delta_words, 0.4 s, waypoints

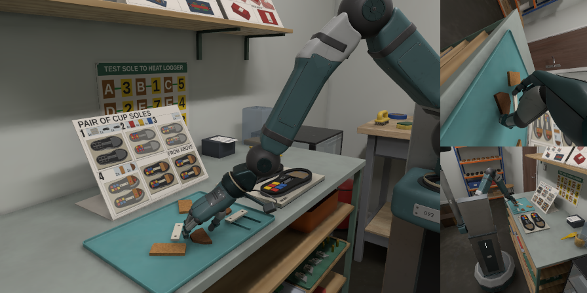R -51 397 712, -27 85 44, -85 0 -52, 34, tips 15 13 124, 15 81 125, 6 44 74. Base. Camera 422, 0 25 97, 100 0 0

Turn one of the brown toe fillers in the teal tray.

R down 8 tipaway 0 close 10t501507500i500492500m500500499 B500500500
